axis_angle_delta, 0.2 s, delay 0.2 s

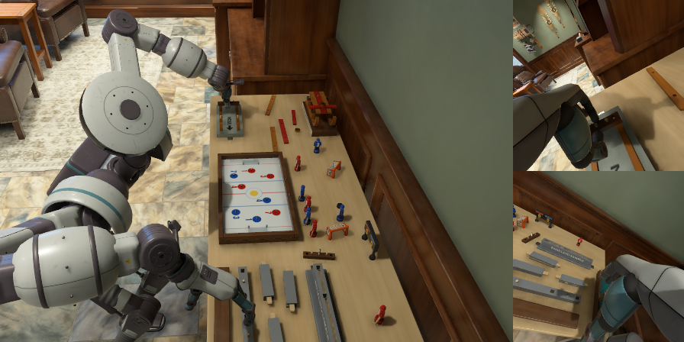R 543 -400 231, 0 0 -100, 100 0 0, 119, tips 21 -14 152, 30 130 154, 6 130 155. L 291 835 60, 7 8 -99, 27 -96 -6, 10, tips 24 -36 133, 26 -77 135, 9 -55 79. Base. Camera 711 -965 1127, -12 77 -63, 99 16 2

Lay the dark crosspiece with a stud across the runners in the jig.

right position: 0.0 0.0 0.0
left gripper: 1.8; thumb: 0.0 0.4 0.1; index: -0.1 -0.9 -0.1; middle: 0.0 0.1 1.3
base: 0.0 0.0 0.0
